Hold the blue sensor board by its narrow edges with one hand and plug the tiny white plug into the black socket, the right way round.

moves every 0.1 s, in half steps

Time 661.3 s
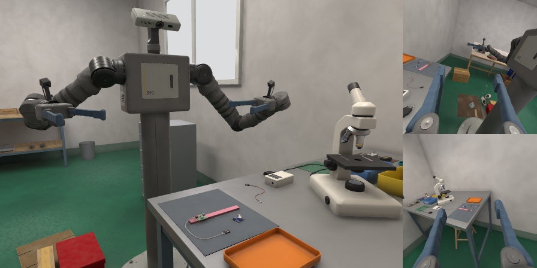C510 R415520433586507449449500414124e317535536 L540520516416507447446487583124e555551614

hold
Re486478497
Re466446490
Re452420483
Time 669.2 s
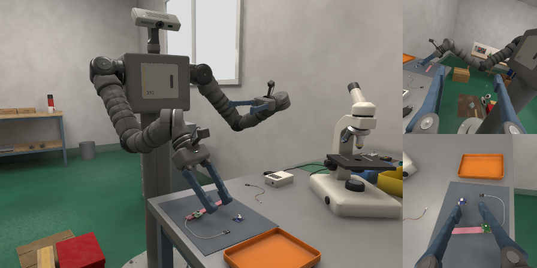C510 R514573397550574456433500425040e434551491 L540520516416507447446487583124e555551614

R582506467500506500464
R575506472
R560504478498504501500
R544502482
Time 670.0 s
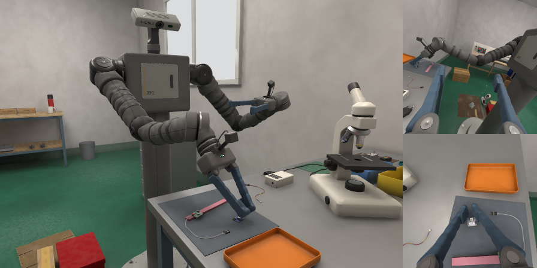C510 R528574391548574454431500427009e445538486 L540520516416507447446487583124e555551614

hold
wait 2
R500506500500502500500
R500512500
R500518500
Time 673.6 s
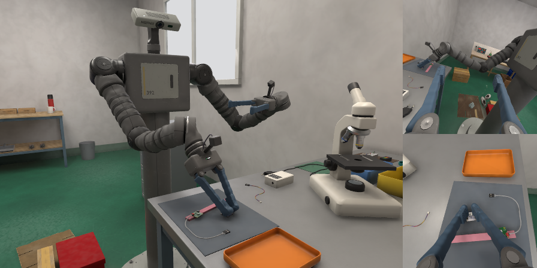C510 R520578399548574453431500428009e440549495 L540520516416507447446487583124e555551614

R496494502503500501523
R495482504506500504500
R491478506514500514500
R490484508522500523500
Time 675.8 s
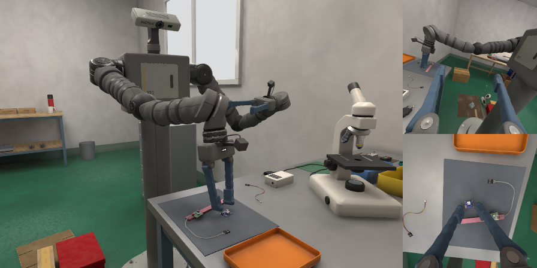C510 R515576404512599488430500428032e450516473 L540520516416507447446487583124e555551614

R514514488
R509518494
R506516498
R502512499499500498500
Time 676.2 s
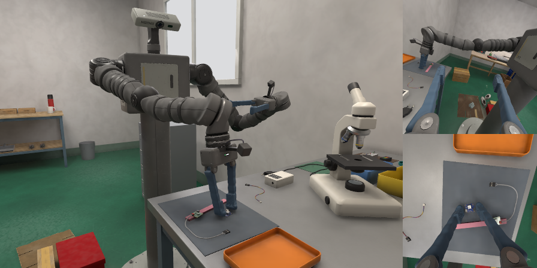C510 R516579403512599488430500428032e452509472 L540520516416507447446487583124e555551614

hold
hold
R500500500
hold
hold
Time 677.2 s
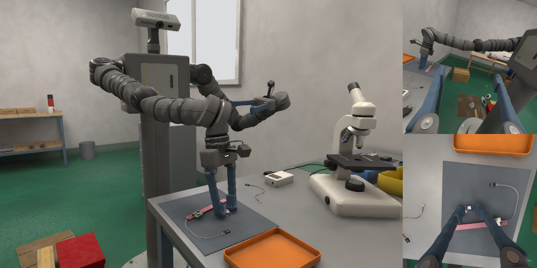C510 R516580403512598488430500428032e452510472 L540520516416507447446487583124e555551614

hold
R500506500
hold
R500504500500500500490
R500504500500500500490
R500504500500500500490
hold
R500504500500500500490
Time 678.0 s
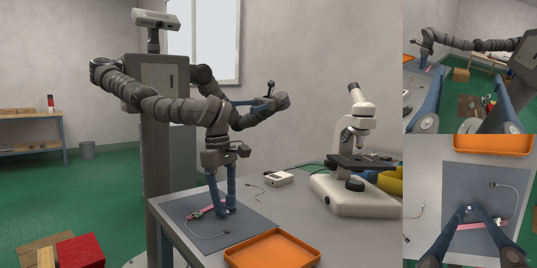C510 R516580402512599488430500428024e452510472 L540520516416507447446487583124e555551614

hold
R501504502
R501504502500500500495
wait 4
R500490500
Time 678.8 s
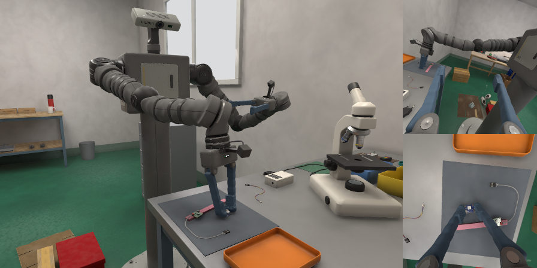C510 R516580403512599488430500429024e452510472 L540520516416507447446487583124e555551614

R500480504
R499476520500502500500
R498480542500504500500
R498490559500506500500
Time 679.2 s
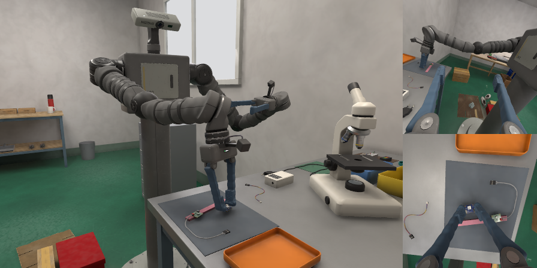C510 R516576405512598488429500429024e451517474 L540520516416507447446487583124e555551614

R499496567500506500500
R500500563500506500500
R498502555
R499506539500504500500
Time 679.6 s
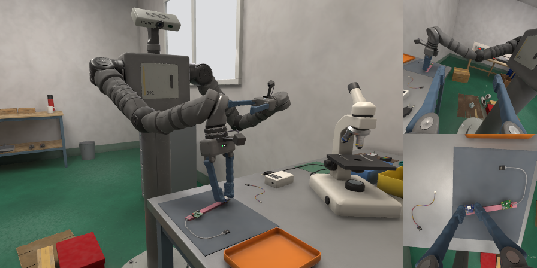C510 R516576416513598486427500432024e449530481 L540520516416507447446487583124e555551614

R499512524
hold
hold
hold
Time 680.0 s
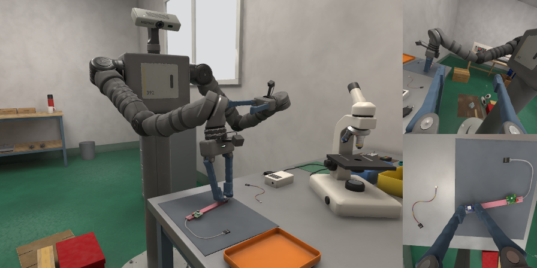C510 R516577419512598486426500432024e448532483 L540520516416507447446487583124e555551614

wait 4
R500502500
R498504501
R498506501
hold
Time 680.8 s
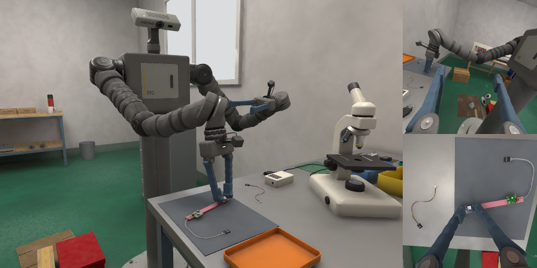C510 R516578419512598486426500432024e448533484 L540520516416507447446487583124e555551614

hold
R500502500500500500510
R500500500500500500506
hold
hold
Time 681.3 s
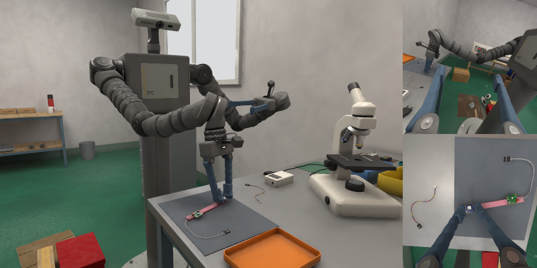C510 R516578419512598486426500432029e448533484 L540520516416507447446487583124e555551614

hold
hold
hold
hold
R500480500 L500508483506488493500
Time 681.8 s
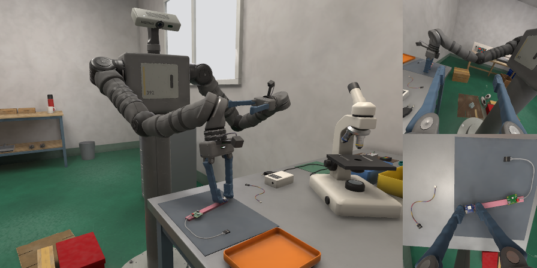C510 R516578419512598486426500432030e448533484 L540520515416507446446487583124e555551614

R497460503497502497500e490502491 L502516462514476486500
R489456511482508488500e470548517 L500526437525460477500
R480470525468516479500e452596556 L504532420532448472500
R474484537456522472500e443620594 L505536412536442466500
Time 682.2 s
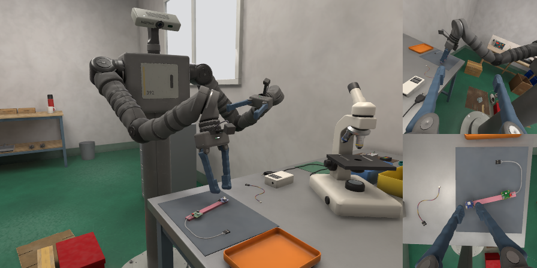C510 R514572421519595474422498437030e444540486 L540525505433527431426484566124e555551615

R468488539451524470500e433618601 L506536409536438466500e527484476
R468490539449526471500e418604591 L508536408537438463500e543476457
R468490539449526471500e407590579 L508534408536436466500e556466432
R470490543450524468500e403578576 L507534411538434472500e564458403
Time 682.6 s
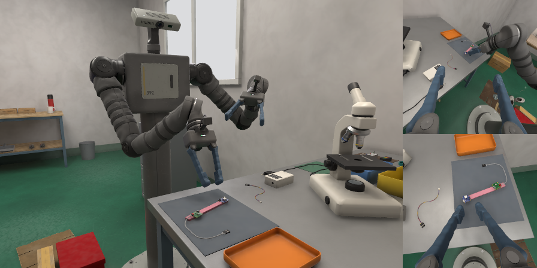C510 R508570428527578444413495451030e431558502 L541532489468554423406491532124e562548608

R472492542450522468500e409566580 L504532414537434479500
R476492536459518473500e429550574 L500528425532440489500e558442373
R482494529468514479500e449534562 L496522437528446499500e567416389
R485494521474512485500 L493522447526452505500e578380406
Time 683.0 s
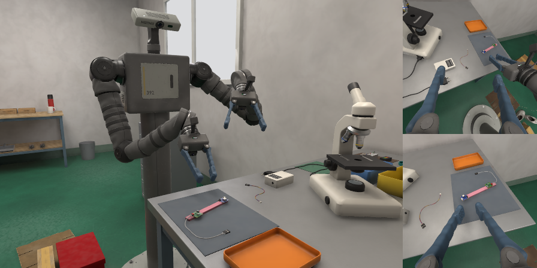C510 R504569434530558424408498461030e418568515 L540536476497570429400493497124e572538587

R487496516480510487500 L492524449523454510500e575358407
R488496513483508490500 L495526450524452512500e556362398
R491496510485506491500 L494528448526450515500e528382387
R495498509 L491530441529444518500e498404367
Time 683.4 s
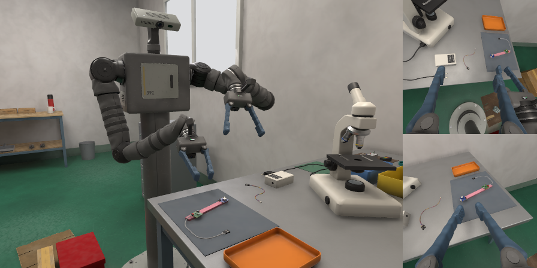C510 R502568436530548418406500466030e414570521 L538541467511580441406489467124e582516570

L486532432534438519500e475414355
L481534428536434520500e458416349
L479532427536434520500e443418355
L481532428536432520500e432422366
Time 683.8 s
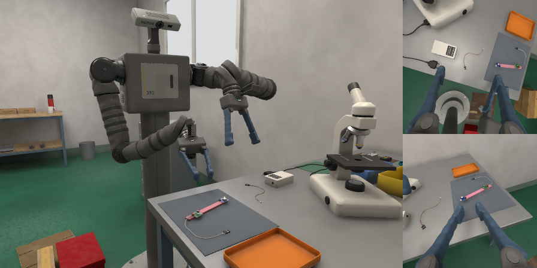C510 R502568437530547417406500466030e413571522 L535547454519592466428490432124e576501544

L480532428534432521460e421428375
L476532430530430520460e414442388
L475532433523428519460e411468402
L473532438514426518500e414494421
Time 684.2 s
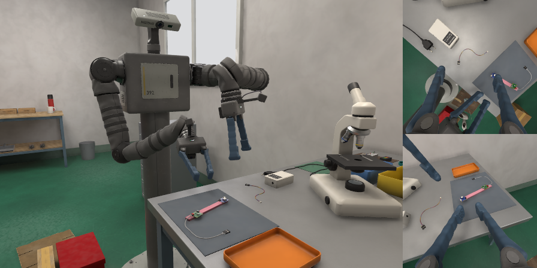C510 R502568436530547417406500466030e413571522 L531553442516598491464498407123e561491524

L473532444506424515500e423506438
L471532449501422513460e430514451
L472532451496422512460
L470532452496422512460
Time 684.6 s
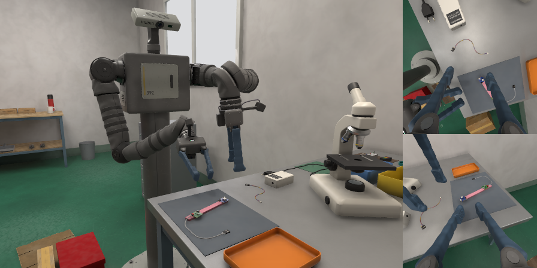C510 R502568436530547417406500466030e413571522 L527558434511599499504498400084e547493514

L470534454496422510460
L468534453496422510460e430514466
L469536454496424510500
L475544459496432510500
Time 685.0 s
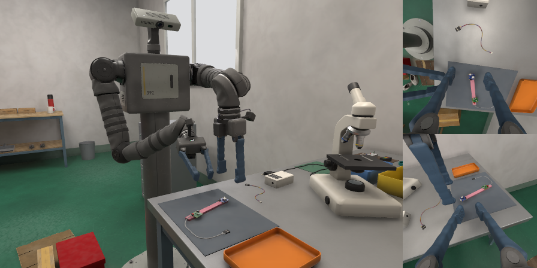C510 R502568436530547417406500466030e413571522 L521564425503600501554499416063e534496508

L478554466497444508460
L487560477498464505481
L493556488
L498538496
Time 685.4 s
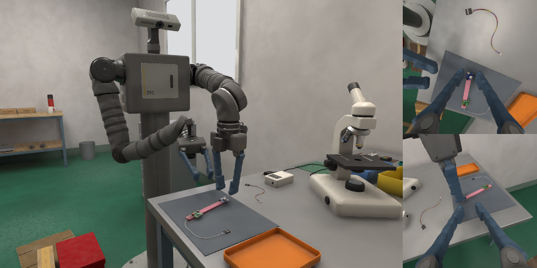C510 R502568436530547417406500466030e413571522 L518573422500600501570501428031e523499504

hold
hold
hold
hold
hold
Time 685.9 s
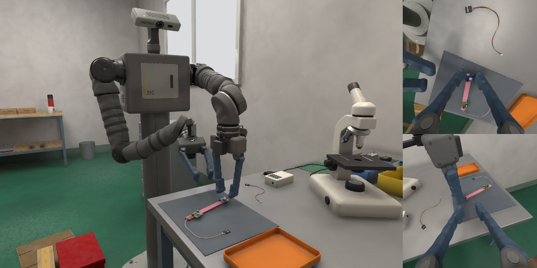C510 R502568436530547417406500466030e413571522 L518575422500600500570500429031e523501504

hold
L501506497
L501512497
L501518497
L502520499
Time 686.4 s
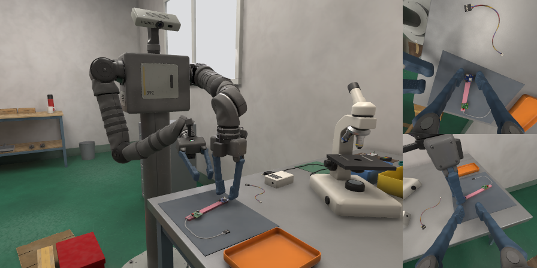C510 R502568436530547417406500466030e413571522 L518577421500600500570500428031e521501504

L502518499
L499516498
hold
hold
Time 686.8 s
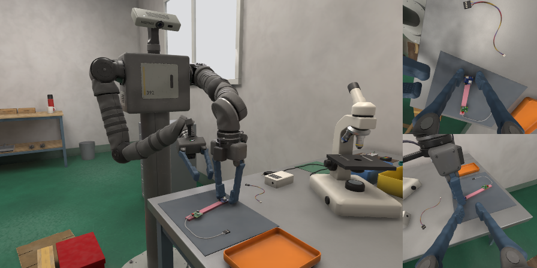C510 R502568436530547417406500466030e413571522 L518580421500600500570500428031e518502504

hold
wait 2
L503504501
L503506501
L501506502
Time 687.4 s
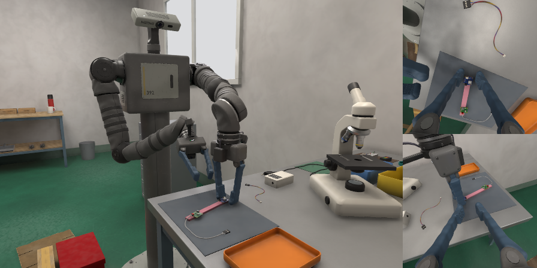C510 R502568436530547417406500466030e413571522 L519580421500600500570500428031e518502504

hold
hold
L501504502500500500490
hold
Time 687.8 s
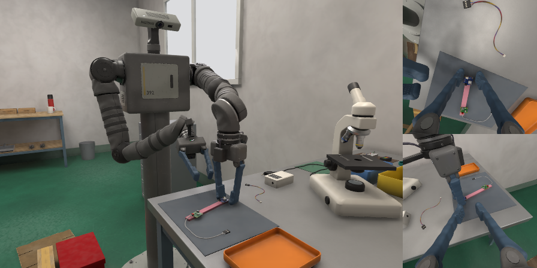C510 R502568436530547417406500466030e413571522 L519580421500600500570500428031e519502504

hold
L500506500
L500504500500500500490
L500504500500500500490
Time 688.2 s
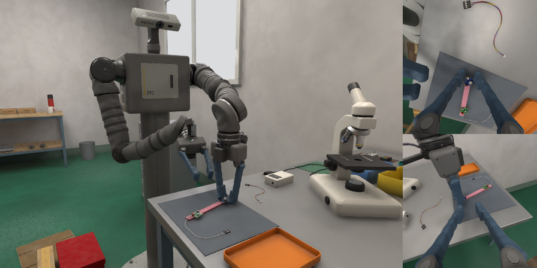C510 R502568437530547417406500466030e413571522 L519580421500600500570500429022e519502504

hold
hold
L502480499499504498500
L506460498499512498500
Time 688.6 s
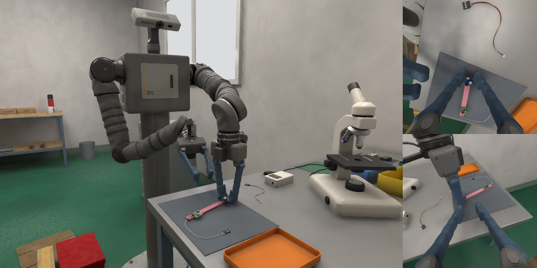C510 R502568436530547417406500466030e413571522 L519579421501600500569499428022e520502504

L514454492498532494500
L526470489498550490500
L533486485497564488500
L534496484498570486500
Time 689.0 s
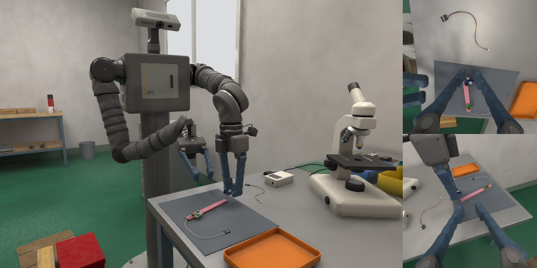C510 R502568436530547417406500466030e413571522 L522574420505600498549496413022e522499504

L534498484497572486500
L536500483496572484500
L538500482496572484500
R502500499500500500496 L536500481496572484500
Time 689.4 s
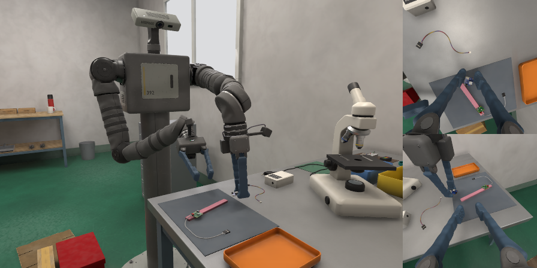C510 R502568436530547417406500466030e413571522 L529574416512599492502491400022e524499505

R516500498 L536498481497572486500
R536502494497502499500 L536500483497572486500
R559504491495502498500e539486480 L536500481497572486500
R578506490494500496500e541478453 L536500481497572486500
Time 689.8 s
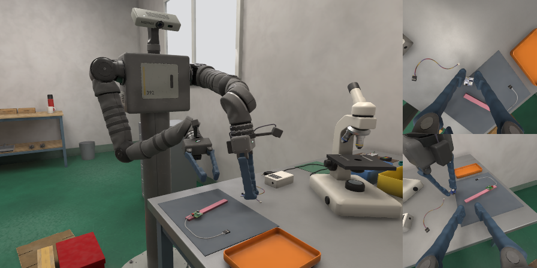C510 R509568435529546416406500467026e417569520 L535574413515598484459491409022e529499506

R588504488492500497500e540470428 L534500482497572486500
R589506485492500497500e548466431 L536500481497570486500
R589508485e554462441 L534500482497570486500
R588508484495498498500e557456444 L534500482497570486500
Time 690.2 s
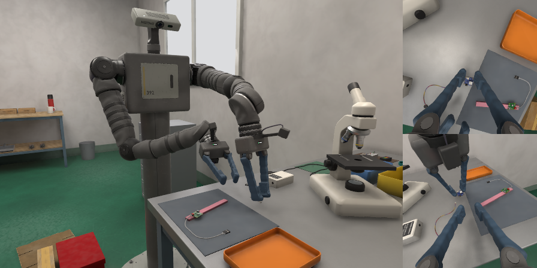C510 R522569433529542414405500468026e425564509 L541574410515596477428494430022e534499508

R586510474495498498500e560454452 L531500485495566487500
R578514464e560454463 L527504487495556489500
R565516458e555456471 L518514491497540493500
R553516459e545458467 L510522494498524494500
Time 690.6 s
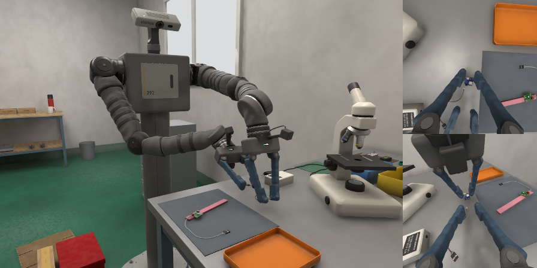C510 R537572426530539413405500468026e436556502 L546575408512595470408499461022e538500510

R539514463e531462466 L505520496498512496500
R527510472e521468468
R515506483 L502504499500502500500
R508502493
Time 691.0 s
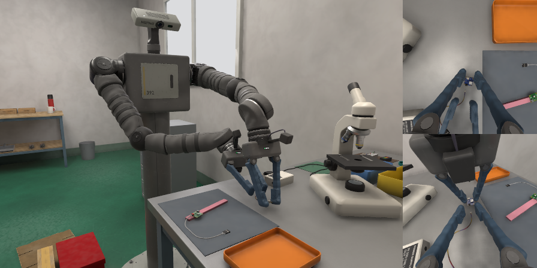C510 R542573422530539413405500467026e441550497 L546577408512594469407500464022e538502510

hold
hold
hold
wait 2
R493504499499498498488
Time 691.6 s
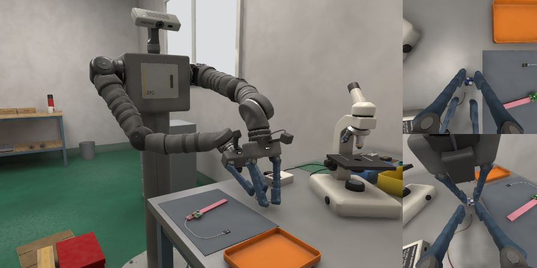C510 R542573422530540413406500467026e441550497 L546577408511594469407500464022e538502510

R487508499
R481514497497496499500
R482514499498494501500
R487516499
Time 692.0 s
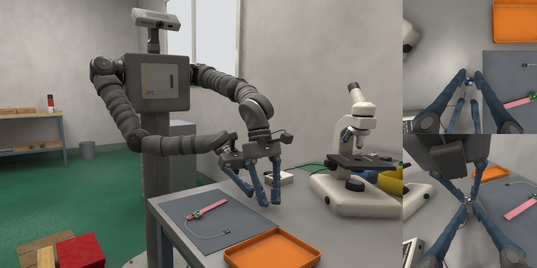C510 R539575421533539414406500465014e437552496 L546577408511594469407500464022e538502510

R493514499
R497512499 L500500500502500499500
R500512500
R500510500
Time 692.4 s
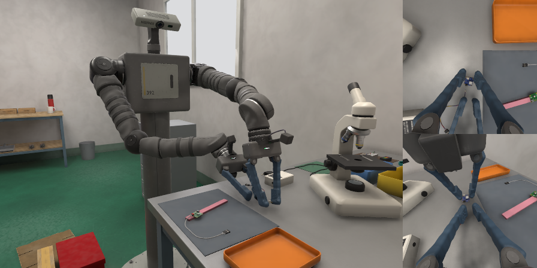C510 R538577421533539414407500464014e435553497 L546577408511594469407500465022e537502510

R500512500
R500512500
R500514500 L500502500
hold
